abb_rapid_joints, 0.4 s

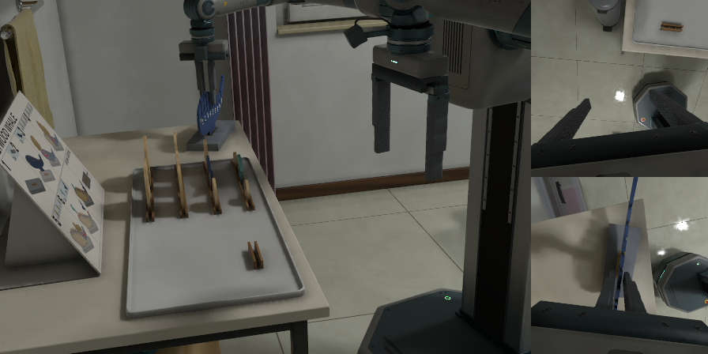R joints 95 84 -99 103 -90 87 -39, 475 -589 857, -1 0 -100, -84 54 1, 17. L joints 103 69 -88 122 102 -100 54, 471 377 985, 0 0 -100, 0 -100 0, 128. Torso joints 622. Base. Camera 1045 1214 1353, -35 -86 -36, -92 39 -5
T_ROB_R: MoveAbsJ [95.4,84.3,-99.0,102.6,-90.1,86.6,-38.9], vmax, fine, tool0;
T_ROB_R: g_MoveTo 16.7;
T_ROB_L: MoveAbsJ [103.4,68.9,-87.8,122.2,102.0,-99.8,54.4], vmax, fine, tool0;
T_ROB_L: g_MoveTo 128.0;
Set_torso [622.0];
Set_base [0.0,0.0,0.0];

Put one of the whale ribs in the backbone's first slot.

T_ROB_R: MoveAbsJ [99.1,83.5,-95.1,102.6,-88.0,93.9,-38.5], vmax, fine, tool0;
